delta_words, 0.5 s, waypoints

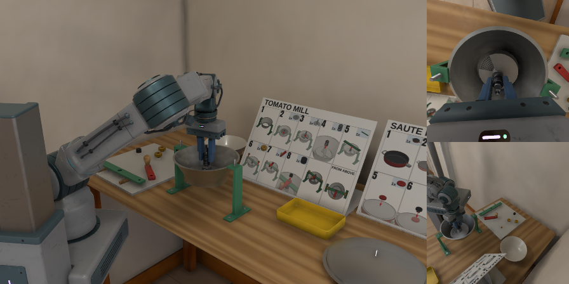R -23 503 1177, 0 100 0, -88 0 47, 23. Camera 656, 0 36 93, 100 0 0

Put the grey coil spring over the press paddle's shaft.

R down 4 close 22
